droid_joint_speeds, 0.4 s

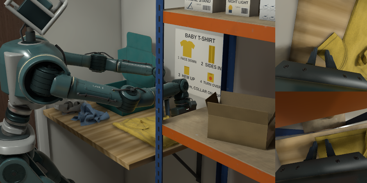R joints 70 7 -63 39 -136 91 -83, 636 -175 21, 9 -25 -97, -94 -35 0, 26. L joints 75 6 -79 37 81 -75 -40, 634 74 19, 7 -18 -98, -93 -36 0, 26. Torso joints 360. Base. Camera -91 -1658 754, 30 90 -31, 95 -32 -1

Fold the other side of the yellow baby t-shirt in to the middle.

[-0.01, -0.02, -0.01, -0.06, 0.00, -0.04, -0.02, 0.76, -0.02, -0.03, 0.00, -0.05, -0.01, 0.02, -0.03, 0.77, 0.000, 0.000, 0.000, 0.000]
